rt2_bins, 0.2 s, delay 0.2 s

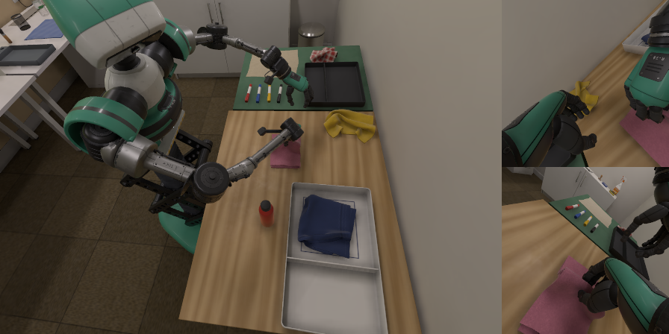R 492 95 62, 0 1 -100, -9 100 1, 7, tips 16 40 123, 21 62 125, 4 62 125, -13 58 122, -27 59 109. L 534 233 152, 7 -2 -100, -98 17 -7, 39, tips 15 -20 124, 21 -74 125, 4 -74 126, -13 -75 122, -28 -77 109. Base. Camera 532 -582 876, -17 55 -82, 98 15 -10

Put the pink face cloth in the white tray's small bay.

0 128 128 145 128 128 122 255 128 128 128 128 128 128 128 128 128 128 128 128 128 128 128 128 128 128 128 128 128 152 128 128 128 128 128 128 128 128 128 128 128 128 128 128 128 128 128 128
